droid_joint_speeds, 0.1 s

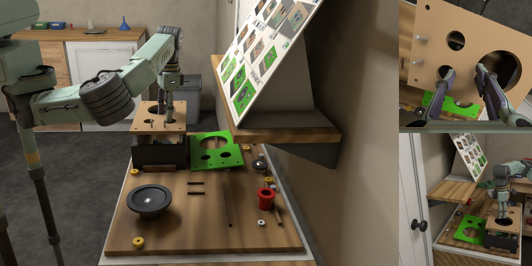R joints 45 105 -71 116 -64 102 -123, 595 107 168, -7 -2 -100, -33 94 0, 43. Torso joints 619. Base. Camera 680 -913 590, 2 90 -44, 100 -2 0

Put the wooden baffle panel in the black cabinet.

[-0.01, -0.02, -0.03, 0.01, -0.03, -0.02, 0.00, 0.72, 0.000, 0.000, 0.000, 0.00]
